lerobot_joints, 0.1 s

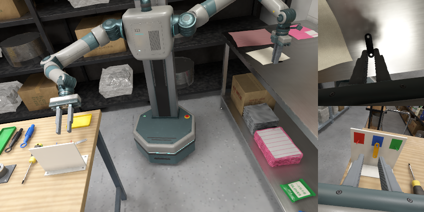R joints 68 53 -69 106 -152 44 55, 807 -263 127, 90 25 -37, 27 -96 0, 35. L joints 57 130 -82 104 -72 68 -105, 128 761 56, 0 -1 -100, 97 22 0, 15. Torso joints 636. Base. Camera 1381 311 736, -76 -18 -63, -14 98 -12
{"right_j1.pos": 67.6, "right_j2.pos": 53.2, "right_j3.pos": -69.2, "right_j4.pos": 106.4, "right_j5.pos": -151.8, "right_j6.pos": 43.7, "right_j7.pos": 54.6, "right_grip.pos": 27, "left_j1.pos": 56.6, "left_j2.pos": 130.3, "left_j3.pos": -81.9, "left_j4.pos": 104.3, "left_j5.pos": -72.4, "left_j6.pos": 67.9, "left_j7.pos": -105.1, "left_grip.pos": 12, "t1.pos": 635.9, "forward.pos": 0.0, "left.pos": 0.0, "turn_left.pos": 0.0}

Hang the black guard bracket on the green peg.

{"right_j1.pos": 69.9, "right_j2.pos": 54.5, "right_j3.pos": -70.8, "right_j4.pos": 108.7, "right_j5.pos": -145.9, "right_j6.pos": 43.1, "right_j7.pos": 50.5, "right_grip.pos": 27, "left_j1.pos": 56.0, "left_j2.pos": 130.5, "left_j3.pos": -76.4, "left_j4.pos": 105.9, "left_j5.pos": -66.0, "left_j6.pos": 73.2, "left_j7.pos": -105.0, "left_grip.pos": 0, "t1.pos": 635.8, "forward.pos": 0.1, "left.pos": 0.1, "turn_left.pos": 0.0}
